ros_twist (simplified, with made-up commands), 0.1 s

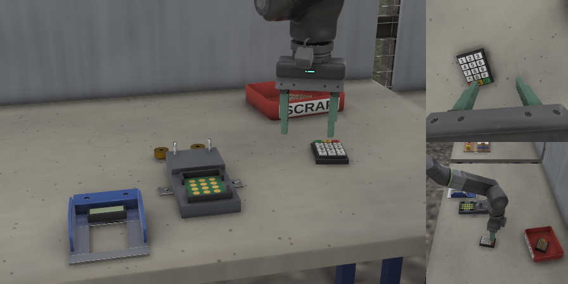R 560 -156 40, 0 1 -100, 75 66 0, 68. Base. Camera -78 519 390, 74 -55 -38, -60 -80 -1

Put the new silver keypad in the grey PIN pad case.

twist: {linear: {x: -0.105, y: -0.011, z: -0.010}, angular: {x: -0.03, y: -0.06, z: 0.43}}
gripper: {position: 0.068}
cmd_vel: {linear: {x: 0.000, y: 0.000}, angular: {z: 0.00}}
